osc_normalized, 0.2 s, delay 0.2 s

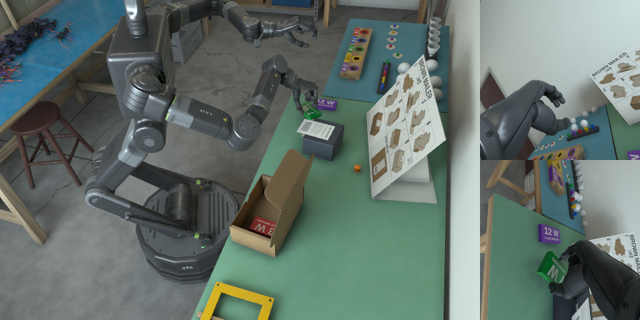R 573 -22 856, 18 -38 -91, 91 42 0, 30, tips 15 15 124, 16 74 125, 6 45 63, -10 42 57, -22 41 51. L 595 130 1053, 77 -14 -62, -61 11 -79, 30, tips 15 -24 125, 23 -69 125, 6 -69 125, -10 -40 66, -21 -39 59. Base. Camera 333 -1238 1825, -3 71 -70, 99 -5 -9

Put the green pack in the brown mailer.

[-0.005, 0.015, 0.040, 0.000, 0.000, 0.000, 0.70, 0.000, 0.000, 0.000, 0.000, 0.000, 0.000, 0.000, 0.000, 0.000, 0.000, 0.000, 0.000, 0.000, 0.000, 0.000, 0.000, 0.000, 0.000, 0.000, 0.000, 0.000, 0.36, 0.000, 0.000, 0.000, 0.000, 0.000, 0.000, 0.000, 0.000, 0.000, 0.000, 0.000, 0.000, 0.000, 0.000, 0.000, 0.000, 0.000, 0.000]
